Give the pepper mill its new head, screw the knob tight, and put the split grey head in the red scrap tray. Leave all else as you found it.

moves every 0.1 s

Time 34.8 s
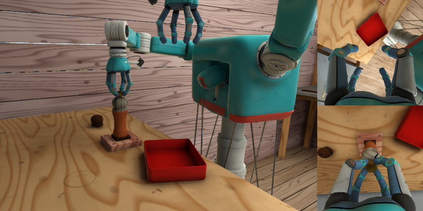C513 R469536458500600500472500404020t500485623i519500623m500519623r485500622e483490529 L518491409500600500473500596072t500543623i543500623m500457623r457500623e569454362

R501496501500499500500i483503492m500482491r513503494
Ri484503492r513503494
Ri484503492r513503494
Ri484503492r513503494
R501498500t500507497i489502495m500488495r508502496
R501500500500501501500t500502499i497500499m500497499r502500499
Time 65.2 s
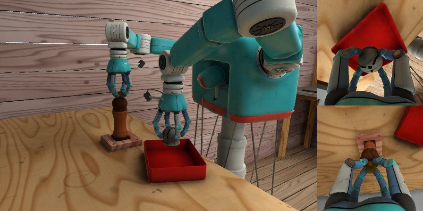C513 R469537459500600499466500406019t500484623i517500623m500517623r483500623e482491530 L514560417500600499473501596050t500533623i533500623m500469623r469500623e549477361

Li475494490m501524491r521494492
R501499500500504500500 Li475494491m501524491r521494493
R501498500500515500500 Li475494490m501523491r521494492
R501498500500528500500 Li475494490m501523491r521494492
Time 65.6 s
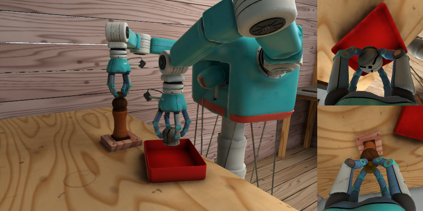C513 R469537458500600499452500412019t500484623i517500623m500517623r483500623e482491530 L514560417500600499473501596050t500533623i533500623m500469623r469500623e549477361

R501499500500542500500 Li475494490m501523491r521494492
R501499500500551499500 Li475494490m501524491r521494492
R500498500500554499500 Li475494490m501524491r521494492
R500498500500555500500 Li475494490m501523491r521494492
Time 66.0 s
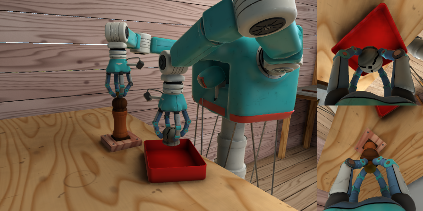C513 R469537458501600499405500470019t500484623i517500623m500517623r483500623e482490530 L514560417500600499473501596050t500533623i533500623m500469623r469500623e549477361

R500499500501556500500 Li475494490m501523491r521494492
R500499500500556499500 Li475494490m501523491r521494492
R500499500500555500500 Li475494490m501523491r521494492
R500499500500555500500 Li475494490m501523491r521494492
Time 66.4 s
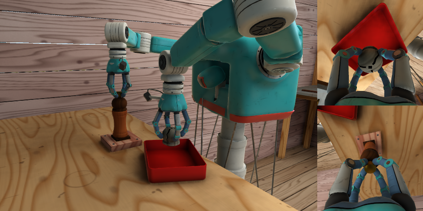C513 R468537458500600500414500551019t500484623i517500623m500517623r483500623e483489529 L514559417500600499473501596050t500533623i533500623m500469623r469500623e549477361

R500499500500555500500 Li475494490m501523491r521494492
R500499501500555500500 Li475494490m501524491r521494492
R500499501500555499500 Li475494490m501524491r521494492
R500499501500556499500 Li475494490m501523491r521494492
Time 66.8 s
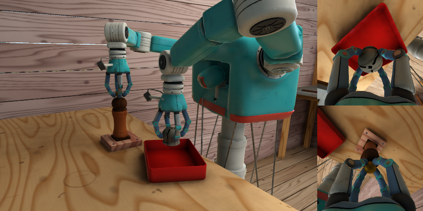C513 R468538458501600499480501598019t500484623i517500623m500517623r483500623e483488529 L514559417500600499473501596050t500533623i533500623m500469623r469500623e549477361

R500499501500556500500t500514492i481499490m500481490r519499489 Li475494490m501523491r521494492
R500499501500555500500 Li475494490m501523491r521494492
R500499501500555500500 Li475494490m501523491r521494492
R501499501501555499500 Li475494490m501524491r521494492
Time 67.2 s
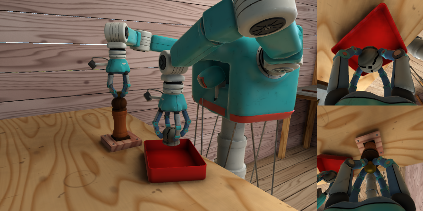C513 R468538458500600499559500581019t500484623i517500623m500517623r484500622e483487530 L514560417500600499473501596050t500533623i533500623m500469623r469500623e549477361

R501499501500555499500 Li475494490m501524491r521494492
R501499501500555500500 Li475494490m501523491r521494492
R501499501500555500500 Li475494490m501523491r521494492
R501499501500555500500 Li475494490m501523491r521494492
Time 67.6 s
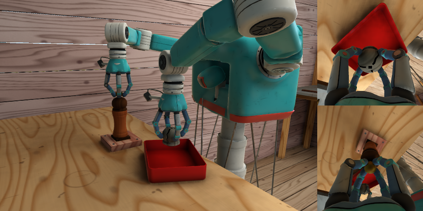C513 R468538459500600499599500510019t500484623i517500623m500517623r484500622e483486530 L514560417500600499473501596050t500533623i533500623m500469623r469500623e549477361

R501499501500555499500 Li475494490m501524491r521493492
R502499501500556499500 Li475494490m501524491r521493492
R502499500501556499500 Li475494490m501523491r521493492
R502499500501555500500 Li475494490m501523491r521493492
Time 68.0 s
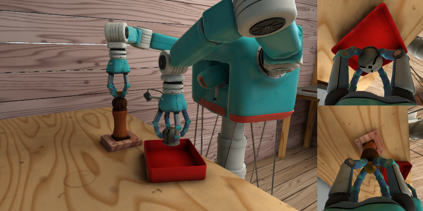C513 R468538459501600500574500433019t500484623i517500623m500517623r484500622e483484530 L514560417500600499473501596050t500533623i533500623m500469623r469500623e549477361

R502499500500555500500 Li475494490m501523491r521493492
R501499500500551500500t500508496i488500494m500488494r512500494 Li475494490m501524491r521494492
R501499500500540499500t500501499i498500499m500498499r502500499 Li475494490m501524491r521494492
R502499500500518500500t500499500i501500500m500501500r499500500 Li475494490m501523491r521494492
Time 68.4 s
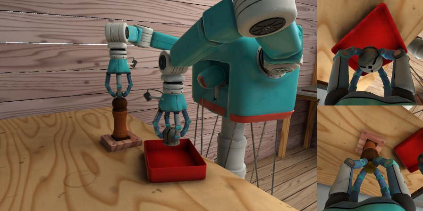C513 R469538459501600500517500401021t500483623i518500623m500518623r483500623e484482530 L514560417500600499473501596050t500533623i533500623m500469623r469500623e549477361

R501498501500483500500t500498500i502500500m500502500r498500500 Li475493490m501523491r521494492
R500498501500456500500t500497500i503500500m500503500r497500500 Li475493490m501523491r521494492
R500498500500446501500t500494500i506500500m500506500r494500500 Li475493490m501524491r521494492
R501497500499445501500t500494500i507500499m500506499 Li475493490m501524491r521494492
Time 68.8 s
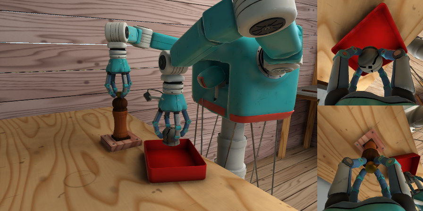C513 R468537459500600500564500424028t500480623i521500623m500522624r480500623e483483530 L514560417500600499473501596050t500533623i533500623m500469623r469500623e549477361

R501497500500445500500i505500499 Li475493490m501523491r521494492
R501498500500445501500i502500500m500502500 Li475493490m501523491r521494492
R501499500500445501500 Li475493490m501523491r521494492
R500498501500445500500 Li475493490m501524491r521494492
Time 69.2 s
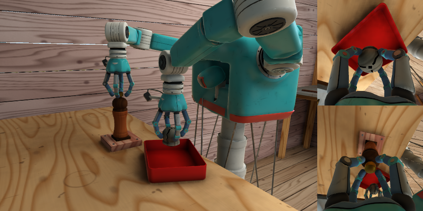C513 R468537459500600500600500507036t500476623i525500623m500526623r476500623e483485530 L514560417500600499473501596050t500533623i533500623m500469623r469500623e549477361

R501498500500445500500m500499500 Li475493490m501524491r521494492
R501499500499445501500 Li475493490m501523491r521494492
R501499500499444501500 Li475493490m501523491r521494492
R501498501500445501500 Li475493490m501523491r521494492
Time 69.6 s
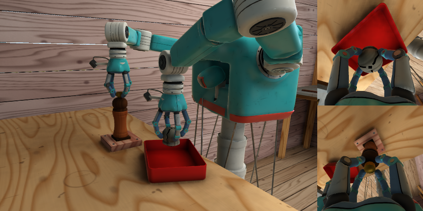C513 R468537459500600499569500572036t500476623i525500623m500525623r476500623e483486530 L514560417500600499473501596050t500533623i533500623m500469623r469500623e549477361

R501498501500445500500 Li475493490m501524491r521494492
R501499500500445500500 Li475493490m501524491r521494492
R501499500500445501500 Li475493490m501523491r521494492
R501498500499445501500 Li475493490m501523491r521494492
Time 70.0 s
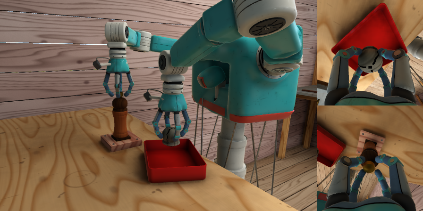C513 R468537459500600500483500599036t500476623i525500623m500525623r476500623e483488530 L514560417500600499473501596050t500533623i533500623m500469623r469500623e549477361

R501498500500444500500 Li475493490m501523491r521494492
R501499501500445500500 Li475493490m501524491r521494492
R501499500500445501500 Li475493490m501524491r521494492
R501498500499445501500 Li475493490m501523491r521494492
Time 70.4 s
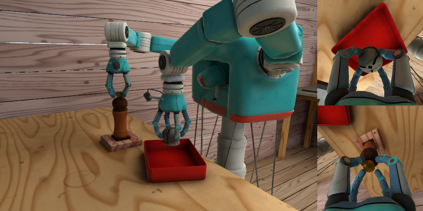C513 R468537459500600500415500553036t500476623i525500623m500525623r476500623e482489530 L514560417500600499473501596050t500533623i533500623m500469623r469500623e549477361

R501498500500445500500 Li475493490m501523491r521494492
R501499501500445500500 Li475493490m501523491r521494492
R501499500500445501500 Li475493490m501524491r521494492
R501499500500444501500 Li475493491m501524491r521494493
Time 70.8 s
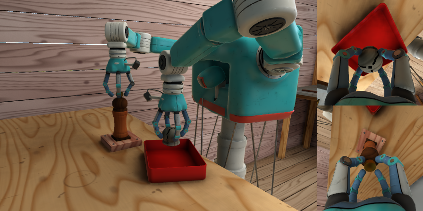C513 R468537459500600500401500483036t500476623i525500623m500525623r476500623e482490530 L514560417500600499473501596050t500533623i533500623m500469623r469500623e549477361

R502499500500444500500 Li475493490m501523491r521494492
R501499500500445500500t500504500i495500500m500495500r505500500 Li475493490m501523491r521494492
R501498501500445500500 Li475493490m501523491r521494492
R501498501500454501500t500504500i495500500m500495500 Li475493491m501524491r521494493
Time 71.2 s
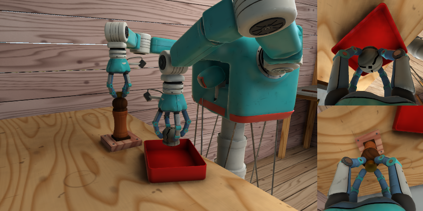C513 R469537459501600500454500411029t500479623i522500623m500522623r479500623e482490530 L514560417500600499473501596050t500533623i533500623m500469623r469500623e549477361

R501498500499475501500t500504500i495500500m500495500r505500500 Li475493491m501524491r521494493
Rt500504500i495500500m500495500r505500500 Li475493490m501523491r521494492
Rt500504500i499500500m500495500r505500500 Li475493490m501523491r521494492
Rm500499500r505500500 Li475493490m501523491r521494492
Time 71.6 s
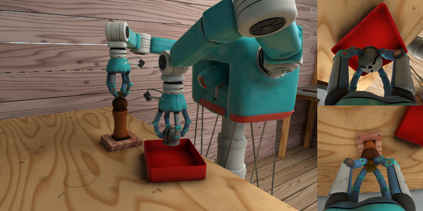C513 R469537458500600499467499406023t500482623i520500624m500519624r483500624e482490530 L514560417500600499473501596050t500533623i533500623m500469623r469500623e549477361

R500499501501504500500t500502499i495500498m500496498r503500499 Li475493490m501524491r521494492
R500499501501515500500t500506497i486500494m500488494r510500495 Li475493490m501524491r521494492
R501499500500529500500t500509495i482500491m500484491r513500492 Li475493490m501523491r521494492
R501499500500542500500i483500493m500485493r513500493 Li475493490m501523491r521494492
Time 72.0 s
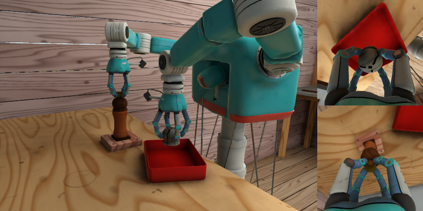C513 R468537459500600500439500421020t500483623i518500623m500517623r484500623e482490530 L514560417500600499473501596050t500533623i533500623m500469623r469500623e549477361

R501498501500551499500i484500493 Li475492490m501523491r521494492
R501498500500555499500 Li475492490m501524491r521494492
R501498500500555500500 Li475492490m501524491r521494492
R501498500500555500500 Li476492490m501523491r521494492
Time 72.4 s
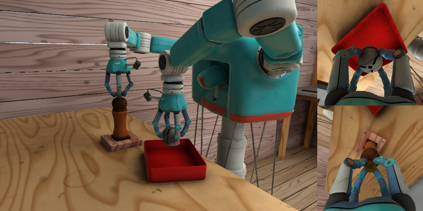C513 R468537459501600500402501480020t500483622i518500623m500517623r484500623e482489530 L514560417500600499473501596050t500533623i533500623m500469623r469500623e549477361

R501498501500556500500 Li476492490m501523491r521494492
R501498501500555500500 Li476492490m501523491r521494492
R501498500500555500500 Li476492491r521494493
R501498500500555499500 Li476492491r521494492
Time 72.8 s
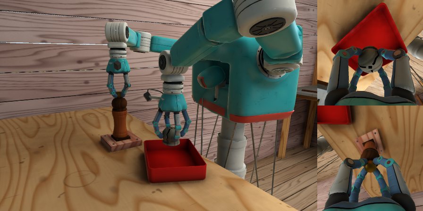C513 R469537459500600500420500559020t500483622i518500623m500517623r484500623e482488530 L514560417500600499473501596050t500533623i533500623m500469623r469500623e549477361

R501498500500555499500e500502501 Li476492491r521494493
R500498501500556500500 Li476492491r521494493
R501498501500555500500 Li476492491r521494493
R501498500500555500500 Li476492491r521494492
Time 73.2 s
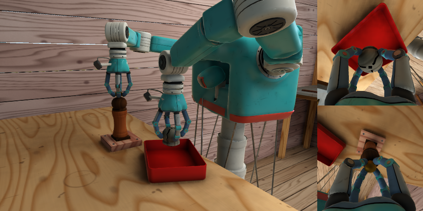C513 R469537459500600499500501600020t500483622i518500623m500517623r484500623e482488530 L514560417500600499473501596050t500533623i533500623m500469623r469500623e549477361

R501499500500555499500 Li476492491r521494492
R501499500500555499500 Li476492491r521494492
R501498500501556500500 Li476492491r521494493
R500498500501556500500 Li476492491r521494493
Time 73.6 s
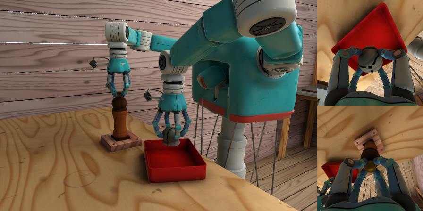C513 R469537459500600500575500566020t500483622i518500623m500517623r484500623e483487530 L514560417500600499473501596050t500533623i533500623m500469623r469500623e549477361

R501498500500555500500 Li476492491r521494492
R501498501500555500500 Li476492491r521494492
R501498501500555499500 Li476492491r521494492
R501498500500555499500 Li476492491r521494492
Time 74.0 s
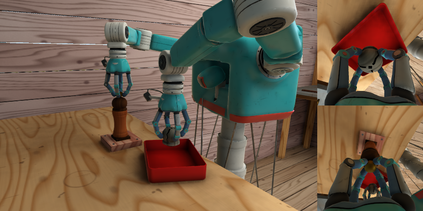C513 R468537459501600500599499489020t500483622i518500623m500517623r484500623e483486530 L514560417500600499473501596050t500533623i533500623m500469623r469500623e549477361

R501498500500555500500 Li476492491r521494492
R501498501500555500500 Li476492491r521494492
R501498501500555500500 Li476492491r521494492
R501498500500556500500 Lt500484494i476492491r521494492
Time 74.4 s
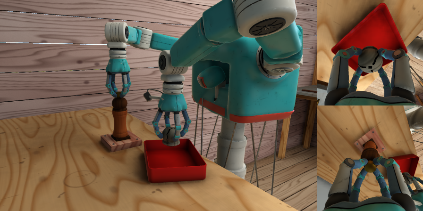C513 R468537459500600500559500419020t500483622i518500623m500517623r484500623e483484530 L514560417500600499473501596050t500533623i533500623m500469623r469500623e549477361

R501498500500551500500t500505498i491500496m501492497r508500497 Li476492491r521494492
R501498500500540499500t500501500i498500500m500499500r501500500 Li476492491r521494493
R501498501500518500500t500499500i501500500m500501500r499500500 Li476492491r521494493
R501498501500483500500t500497500i502500500m500502500r498500500 Li476492491r521494493
